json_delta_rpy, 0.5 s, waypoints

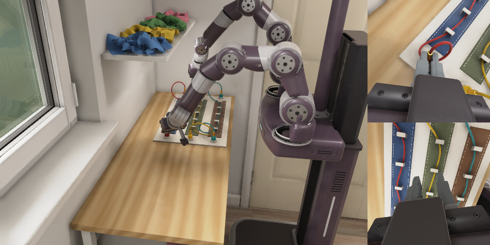R 435 -310 131, 9 -25 -96, -94 -33 0, 30. L 523 1 51, 37 -64 -67, -87 -49 -1, 8. Base. Camera 271 1200 713, 13 -88 -46, -99 -15 0

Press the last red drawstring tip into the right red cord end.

{"right": {"position": {"x": 1.0, "y": -0.2, "z": -0.2}, "rotation": {"roll": 0.0, "pitch": 0.1, "yaw": -0.2}}, "left": {"position": {"x": -2.6, "y": -0.9, "z": -11.2}, "rotation": {"roll": 1.2, "pitch": 1.6, "yaw": 0.0}, "grip": 0.00}, "base": {"forward": 0.7, "left": 0.1, "turn_left": -0.1}}
